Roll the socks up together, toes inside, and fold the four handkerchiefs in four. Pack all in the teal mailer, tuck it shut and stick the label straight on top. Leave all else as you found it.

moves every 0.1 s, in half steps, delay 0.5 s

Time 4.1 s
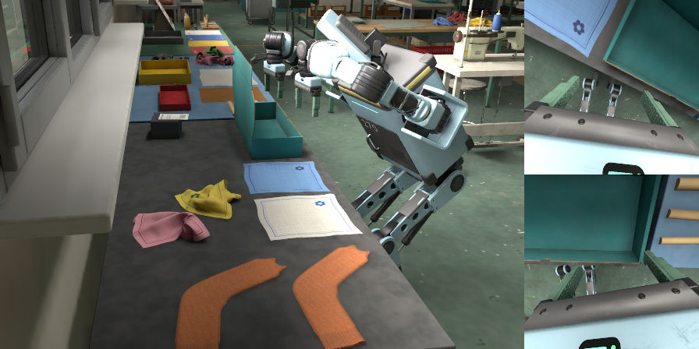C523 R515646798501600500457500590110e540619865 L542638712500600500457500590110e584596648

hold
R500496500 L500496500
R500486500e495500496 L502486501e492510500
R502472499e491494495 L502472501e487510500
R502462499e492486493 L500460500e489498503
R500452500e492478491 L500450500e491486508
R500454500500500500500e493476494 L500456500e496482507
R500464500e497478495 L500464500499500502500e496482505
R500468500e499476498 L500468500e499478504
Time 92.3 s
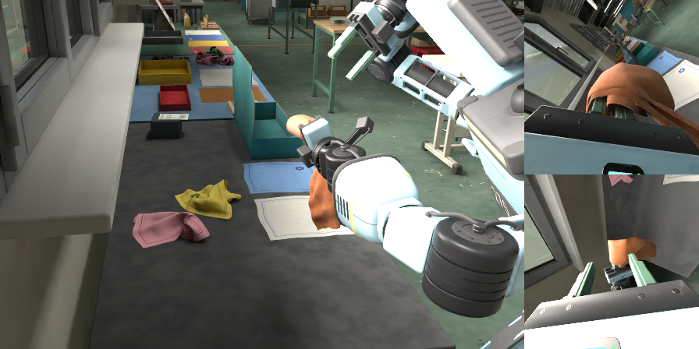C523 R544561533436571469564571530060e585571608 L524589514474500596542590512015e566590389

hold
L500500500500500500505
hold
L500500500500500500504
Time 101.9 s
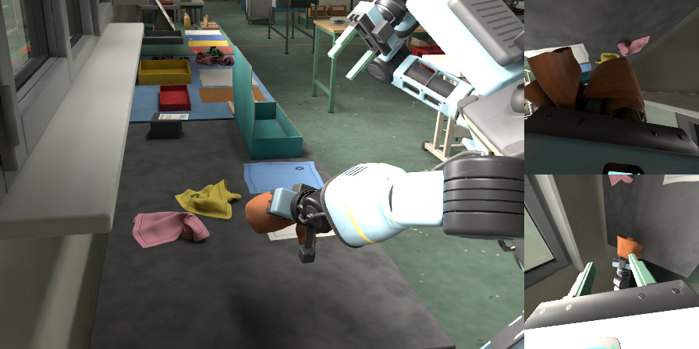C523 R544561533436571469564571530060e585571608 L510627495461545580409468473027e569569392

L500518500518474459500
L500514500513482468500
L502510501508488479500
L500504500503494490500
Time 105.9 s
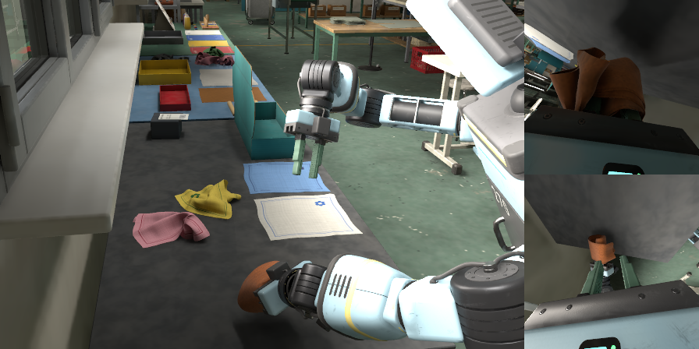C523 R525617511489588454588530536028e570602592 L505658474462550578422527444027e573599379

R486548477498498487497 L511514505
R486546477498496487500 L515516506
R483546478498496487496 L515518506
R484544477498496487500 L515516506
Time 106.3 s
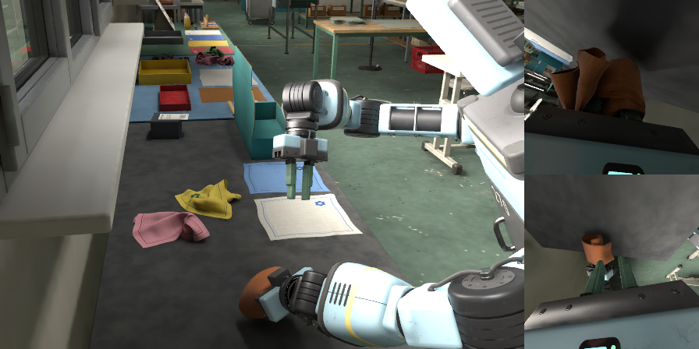C523 R522628506500588452590521538022e568608586 L505661474462550578422527444027e572602379

R486544477498496487500e491508458 L515516506
R485538479499498489500e493502460 L516514509
R485528481498498493500 L518510509
R487526482498498493500 L520508510
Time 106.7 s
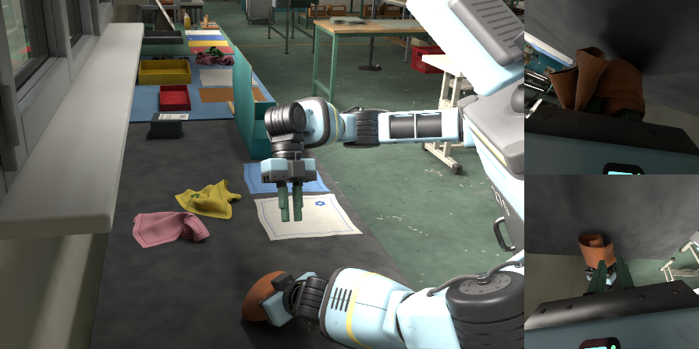C523 R519637501509586450591513540019e567611580 L508664475462550578422527444027e572603379

R487528482500500494500 L522510511
R487526482500500494500 L522510511
R489524482499498496500 L521510508
R493516490 L511508505
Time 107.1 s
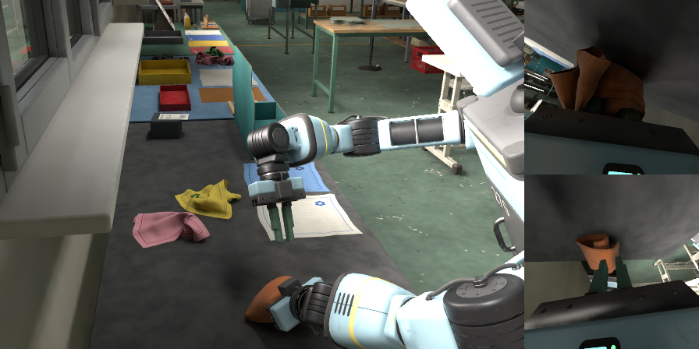C523 R515647496520584449590505543015e565613568 L511668477462550578422527444027e572603380

hold
R500500500500500500500 L500500500
R500500500
hold
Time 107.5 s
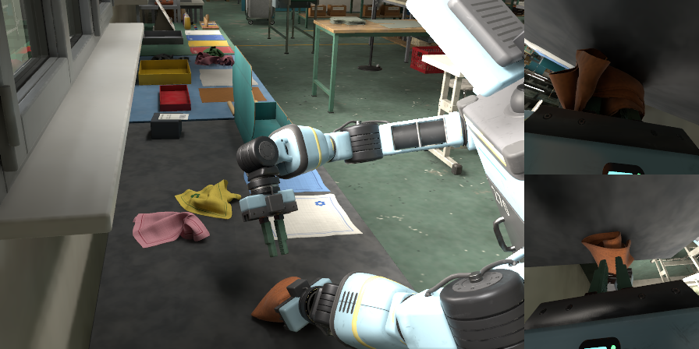C523 R513652492524582449590501543015e564614561 L515670479462550578422527444027e571602380

hold
hold
hold
R502520492 L500500500500500500493
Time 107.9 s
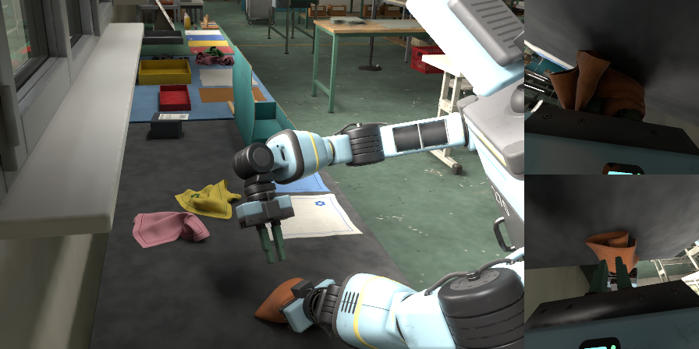C523 R512654491525582448590500544015e564614558 L517671480462550578422527444027e571602381

R505542483 L500500500500500500490
R507552477 L500500500500500500490
R507550477 L500500500500500500496
R507540483
R505530489 L500500500500500500497
R505524491
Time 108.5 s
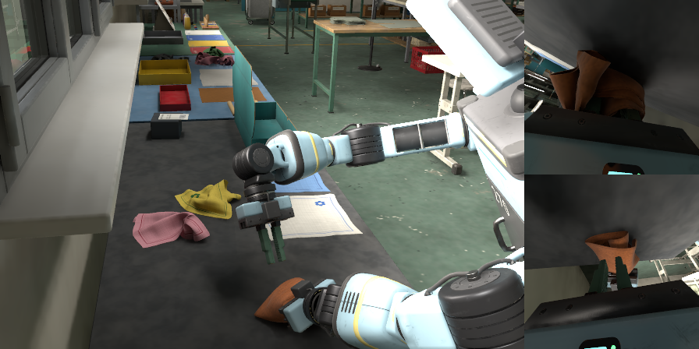C523 R512657490525582449590500544015e564616556 L517671480462550578422527444018e571602381

R505524491
hold
R501506498
L499496502
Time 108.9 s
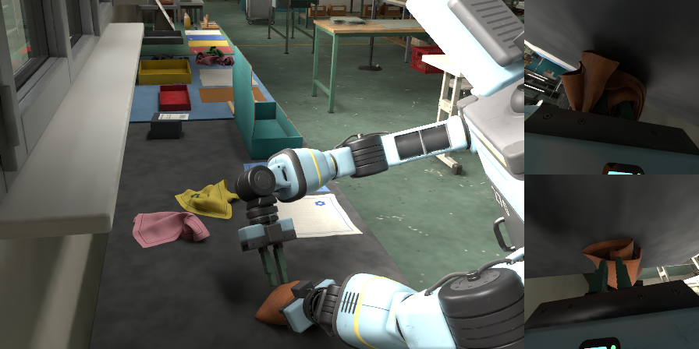C523 R513666486525582448590500544015e565619553 L517671479462550578422527444013e571602381

L499498502502500501503
L499498502
hold
hold
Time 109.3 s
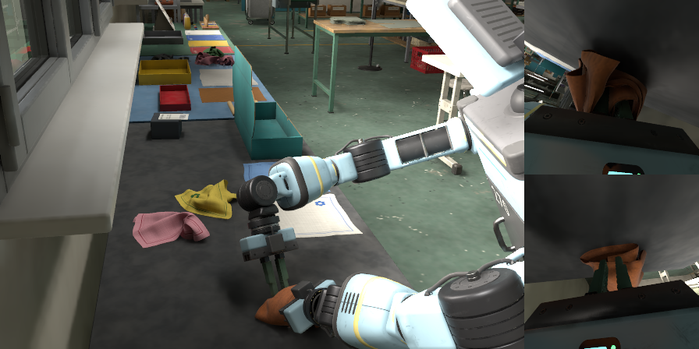C523 R514670485525582448590500544015e566621552 L517671479462551577422527444010e571602381

R501502498
R501506498
R501510496
R501510496
